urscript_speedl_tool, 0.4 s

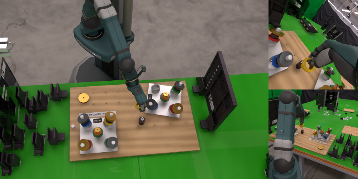R 109 1297 609, 11 98 -17, 42 -20 -89, 2, tips 15 36 124, 22 53 126, 4 54 125. Base. Camera 1448, 5 88 48, 100 -6 0

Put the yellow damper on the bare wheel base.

speedl(in_tool([0.168, -0.146, -0.021, -0.28, 0.02, -0.38]), a=5)
rq_move(254)
set_thumb([0.002, 0.001, 0.000])
set_index([0.000, -0.002, -0.002])
set_middle([0.000, 0.000, 0.000])
set_base([0.000, 0.000, 0.000])
